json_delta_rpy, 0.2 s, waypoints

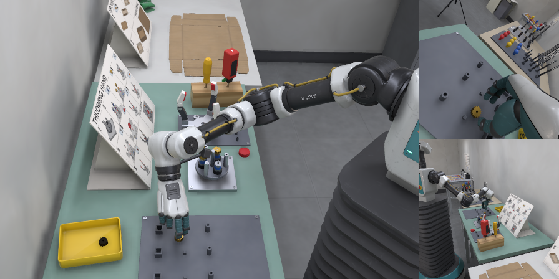R 414 -407 66, 0 0 -100, 50 87 0, 35, tips 15 22 125, 23 71 126, 6 72 125, -10 40 66, -21 39 60. Base. Camera 903 137 1013, -55 -51 -66, -71 70 6

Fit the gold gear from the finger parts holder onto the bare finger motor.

{"arm": {"position": {"x": 1.1, "y": 1.0, "z": -23.0}, "rotation": {"roll": -0.2, "pitch": 0.1, "yaw": -0.9}, "thumb": {"thumb_x": 0.0, "thumb_y": -1.2, "thumb_z": -0.9}, "index": {"index_x": 0.0, "index_y": -0.1, "index_z": 0.0}, "middle": {"middle_x": 0.0, "middle_y": -0.1, "middle_z": 0.0}, "ring": {"ring_x": 0.0, "ring_y": -0.2, "ring_z": -0.1}, "little": {"little_x": 0.3, "little_y": 0.0, "little_z": 0.0}}}
